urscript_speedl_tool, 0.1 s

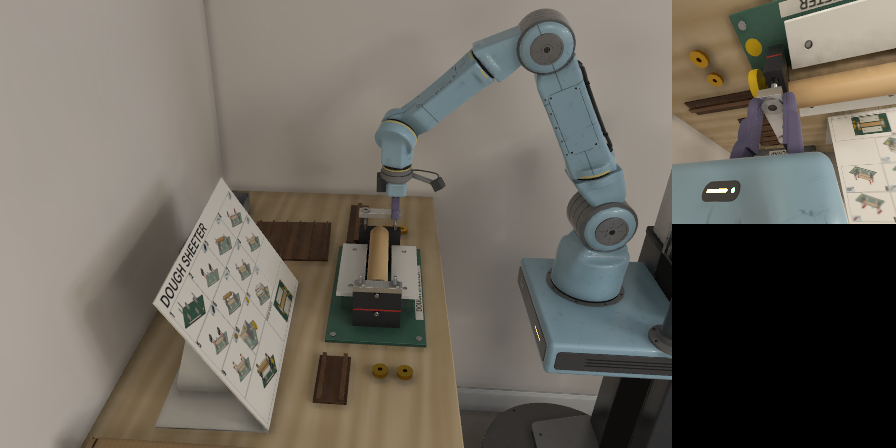R 128 640 1153, 1 100 0, -9 0 -100, 23. Base. Camera 783, 0 50 87, 100 1 0

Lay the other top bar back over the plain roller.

speedl(in_tool([0.000, -0.001, 0.023, 0.00, 0.00, 0.00]), a=5)
rq_move(202)
set_base([0.000, 0.000, 0.00])
